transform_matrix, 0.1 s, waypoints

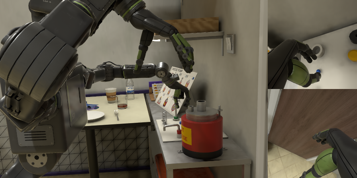R 379 -209 424, 0 0 -100, 100 0 0, 96, tips 15 -12 123, 21 106 124, 4 106 125, -13 107 122, -28 104 102. L 501 536 131, -1 0 -100, -88 -48 1, 32, tips 15 -23 124, 24 -70 125, 6 -70 125, -10 -40 66, -22 -39 59. Base. Camera 356 -836 501, -7 98 -19, 100 6 -6
right matrix: 0.001 1.000 -0.003 0.379 1.000 -0.001 -0.001 -0.209 -0.001 -0.003 -1.000 0.424; gripper: 0.096; thumb: 0.015 -0.012 0.123; index: 0.021 0.106 0.124; middle: 0.004 0.106 0.125; ring: -0.013 0.107 0.122; little: -0.028 0.104 0.102
left matrix: 0.475 -0.880 -0.011 0.501 -0.880 -0.475 -0.002 0.536 -0.003 0.011 -1.000 0.131; gripper: 0.032; thumb: 0.015 -0.023 0.124; index: 0.024 -0.070 0.125; middle: 0.006 -0.070 0.125; ring: -0.010 -0.040 0.066; little: -0.022 -0.039 0.059
base: 0.000 0.000 0.000

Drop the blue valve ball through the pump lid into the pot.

right matrix: 0.000 1.000 -0.002 0.379 1.000 0.000 0.000 -0.209 0.000 -0.002 -1.000 0.424
left matrix: 0.454 -0.891 -0.029 0.495 -0.891 -0.454 -0.004 0.580 -0.010 0.027 -1.000 0.086; index: 0.024 -0.070 0.126; middle: 0.006 -0.070 0.126; little: -0.021 -0.039 0.059
